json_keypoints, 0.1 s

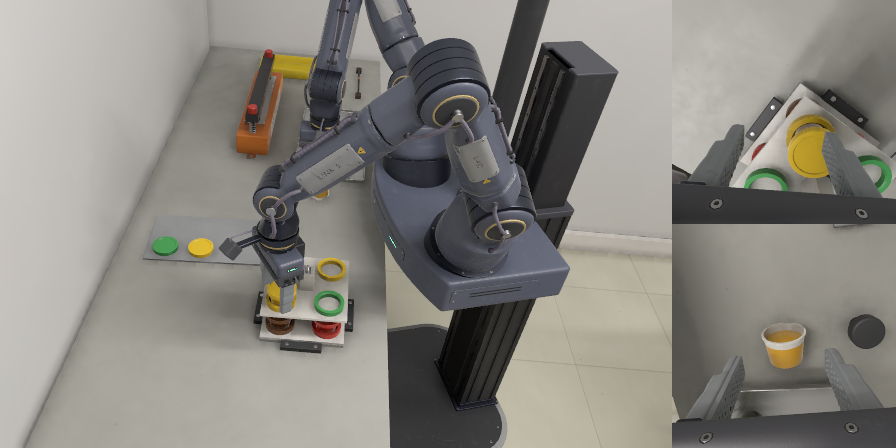R 258 -251 89, 0 0 -100, 97 -26 0, 68. L 446 189 151, 0 0 -100, 26 -97 0, 66. Base. Camera 587 934 962, -23 -73 -65, -97 24 8
{"right": {"points": [258.5, -251.6, 209.4, 215.6, -240.0, 89.6, 300.4, -262.5, 89.2]}, "left": {"points": [445.7, 189.2, 271.2, 456.8, 147.6, 151.2, 434.4, 230.8, 151.2]}, "base": [0.0, 0.0, 0.000]}

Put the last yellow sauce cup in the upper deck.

{"right": {"points": [257.5, -248.7, 191.9, 215.5, -237.2, 71.8, 300.4, -259.6, 72.1]}, "left": {"points": [445.4, 189.4, 271.2, 456.5, 147.8, 151.2, 434.2, 231.0, 151.3]}}
